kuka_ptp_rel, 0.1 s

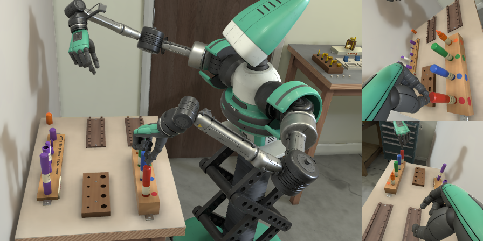R joints 106 46 -64 52 119 -105 -30, 548 -283 243, -34 23 -91, 53 85 1, 21, tips 15 22 124, 15 72 126, 7 43 74, -10 40 66, -22 39 60. L joints 89 52 -55 92 100 -82 -41, 554 187 170, 20 4 -98, -23 97 0, 0, tips 14 -40 125, 17 -50 125, 7 -44 67, -10 -41 60, -21 -40 55. Torso joints 221. Base. Camera 956 1001 843, -45 -73 -51, -88 47 9

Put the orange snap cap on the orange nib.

R: PTP_REL {A1 1.11, A2 -2.93, A3 -0.63, A4 -6.34, A5 -3.33, A6 1.08, A7 -5.88}
R: GRIP(20.6)
L: PTP_REL {A1 0.21, A2 0.71, A3 0.53, A4 0.45, A5 0.75, A6 -0.92, A7 0.30}
L: GRIP(7.6)
L: SET_thumb({thumb_x -0.1, thumb_y 9.5, thumb_z 0.8})
L: SET_index({index_x -0.7, index_y -10.7, index_z 0.5})
L: SET_middle({middle_x 0.0, middle_y 0.0, middle_z 2.1})
L: SET_ring({ring_x 0.0, ring_y 0.5, ring_z 2.1})
L: SET_little({little_x 0.5, little_y 0.5, little_z 1.0})
